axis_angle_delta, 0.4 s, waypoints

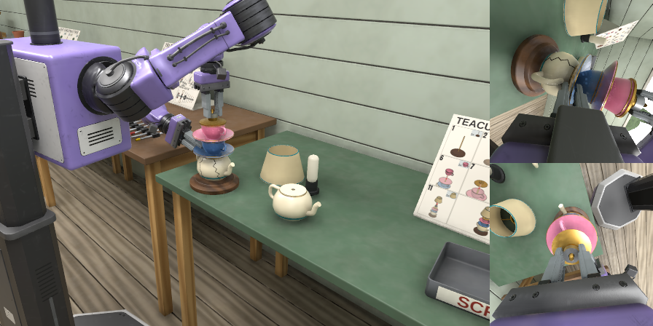R 448 -143 240, 0 0 -100, -94 34 0, 29. L 443 -90 116, 8 -91 -40, 3 -40 92, 14. Base. Camera -457 -942 594, 73 55 -40, 60 -80 0

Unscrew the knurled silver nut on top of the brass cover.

right position: 0.2 0.2 0.0; rotation: 0.00 0.00 1.00 60.3; gripper: 1.5
left position: 0.0 0.1 0.0; rotation: -0.94 0.34 -0.05 0.1
